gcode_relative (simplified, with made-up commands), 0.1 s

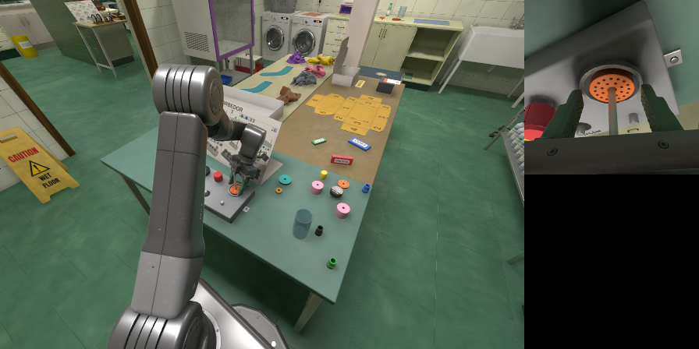R 308 -442 64, 12 42 -90, -96 27 0, 62. Base. Head -52 45. Camera -119 -67 696, 43 -56 -71, -79 -62 0

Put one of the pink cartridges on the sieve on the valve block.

G91 G1 X-0.9 Y-0.8 Z1.2 A0.0 B0.0 C0.0 S64.8
